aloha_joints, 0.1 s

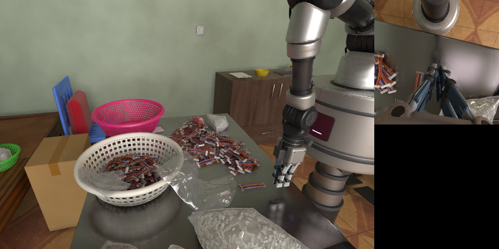R joints -17 67 129 2 -16 -164, 303 79 810, 0 -1 -100, 2 100 -1, 7. Torso joints 203. Camera 750 591 1311, -18 -88 -43, -98 19 1
[-0.292, 1.169, 2.257, 0.037, -0.285, -2.869, 0.06, 0.203]

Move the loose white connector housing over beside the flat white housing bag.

[-0.419, 1.210, 2.178, 0.008, -0.244, -2.881, 0.00, 0.203]
